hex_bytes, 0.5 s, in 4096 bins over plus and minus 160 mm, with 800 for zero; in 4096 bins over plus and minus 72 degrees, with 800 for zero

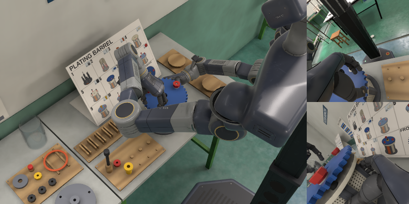R 82 1246 1016, -25 14 -96, -97 0 26, 86, tips 15 -8 124, 20 94 126, 4 94 126, -13 94 122, -28 91 108. L 18 1140 889, -2 100 -5, -93 0 37, 39, tips 15 -20 124, 24 -74 126, 7 -73 125, -10 -40 66, -21 -39 60. Base. Camera 1331, 2 78 62, 100 -2 0

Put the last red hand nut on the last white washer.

80180180480080080040A800800800800800800800800800800800800800800800D3E9D796881183370598A800800800800800800800800800800800800800800800800800800
